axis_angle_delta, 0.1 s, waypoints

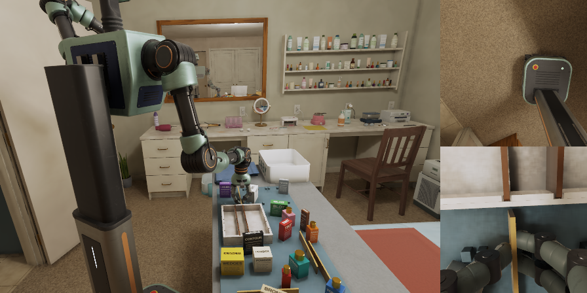R 375 -317 44, -1 0 -100, -52 85 1, 0, tips 0 -7 144, 12 7 146, -12 7 146. L 375 323 541, 0 0 -100, 0 -100 0, 126, tips 0 75 145, 12 -74 147, -12 -74 147. Base. Camera -533 -736 633, 83 48 -30, 49 -87 -3

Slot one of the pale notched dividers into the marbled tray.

right position: -0.9 -0.5 5.7; gripper: 0.0; thumb: 0.0 2.9 -2.0; index: 0.0 -2.4 -1.4; middle: 0.0 -2.4 -1.4
left position: 0.0 0.0 0.0; rotation: 0.23 -0.97 0.02 0.1
base: 0.0 0.0 0.0
